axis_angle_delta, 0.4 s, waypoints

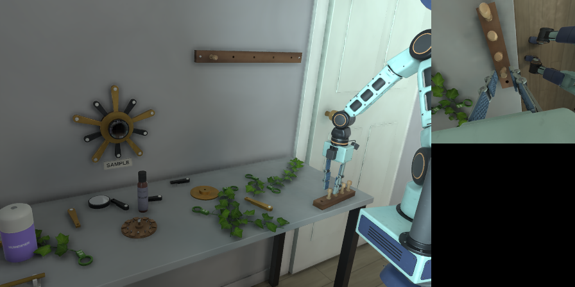R 421 28 76, 1 0 -100, -93 -37 0, 34. Base. Camera -587 801 635, 91 -26 -32, -25 -97 5

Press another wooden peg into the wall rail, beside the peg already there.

position: 0.0 0.0 0.1; gripper: 0.0
base: 0.0 0.0 0.0
